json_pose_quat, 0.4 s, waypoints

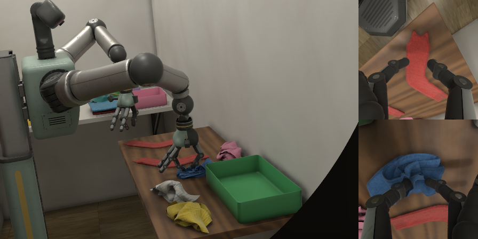R 471 -268 31, -1 1 -100, -98 18 1, 22, tips 0 -21 144, 23 99 132, 0 19 146, -23 101 130. L 362 194 93, 0 -1 -100, 72 70 -1, 30, tips 0 25 145, 23 -103 129, 0 -23 147, -23 -100 131. Base. Camera -3 -1859 686, 27 92 -27, 95 -30 -9
{"right": {"position": [0.471, -0.268, 0.031], "rotation": [0.001, 0.639, -0.769, -0.004], "gripper": 0.022, "thumb": [0.000, -0.021, 0.144], "index": [0.023, 0.099, 0.132], "middle": [0.000, 0.019, 0.146], "ring": [-0.023, 0.101, 0.130]}, "left": {"position": [0.362, 0.194, 0.093], "rotation": [0.000, 0.390, 0.921, -0.003], "gripper": 0.030, "thumb": [0.000, 0.025, 0.145], "index": [0.023, -0.103, 0.129], "middle": [0.000, -0.023, 0.147], "ring": [-0.023, -0.100, 0.131]}, "base": [0.000, 0.000, 0.000]}

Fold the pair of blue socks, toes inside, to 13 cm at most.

{"right": {"gripper": 0.004, "thumb": [0.000, -0.013, 0.142], "index": [0.023, 0.096, 0.135], "middle": [0.000, 0.008, 0.143], "ring": [-0.023, 0.096, 0.135]}, "left": {"thumb": [0.000, 0.024, 0.145], "index": [0.023, -0.102, 0.129], "middle": [0.000, -0.024, 0.147], "ring": [-0.023, -0.104, 0.129]}}
